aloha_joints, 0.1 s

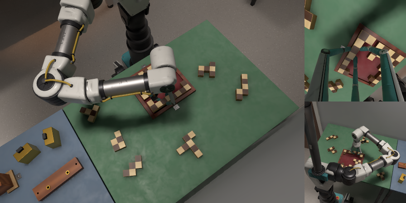R joints 89 50 -83 113 -96 93 62, 469 -154 52, 2 -1 -100, -100 0 -2, 31, tips 0 -21 200, 18 12 199, -19 12 199. Torso joints 259. Base. Camera 796 -373 961, -35 17 -92, 57 82 -7
[1.555, 0.876, -1.455, 1.968, -1.672, 1.619, 1.085, 0.18, 0.000, -0.021, 0.200, 0.018, 0.012, 0.199, -0.019, 0.012, 0.199, 0.259, 0.000, 0.000, 0.000]

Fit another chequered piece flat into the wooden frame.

[1.547, 0.876, -1.459, 1.968, -1.680, 1.611, 1.087, 0.09, 0.000, -0.007, 0.196, 0.014, 0.002, 0.197, -0.015, 0.002, 0.197, 0.259, 0.000, 0.000, 0.000]
